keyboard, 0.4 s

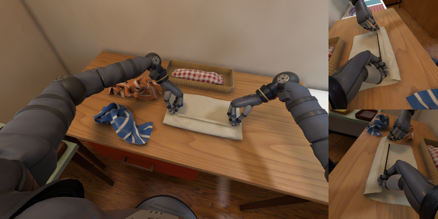R 301 509 328, -11 90 -42, -92 8 40, 0, tips 15 43 125, 24 50 126, 1 50 127, -12 47 122, -28 49 109. L 34 509 396, -11 90 -42, -99 -8 9, 0, tips 17 -44 122, 22 -58 125, 4 -57 124, -13 -53 122, -27 -55 109. Base. Head 15 52. Camera 1407, 0 79 62, 100 0 0

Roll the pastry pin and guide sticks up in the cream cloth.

R> d1 f3 w3 k1 j1 L> d1 f4 w3 k1
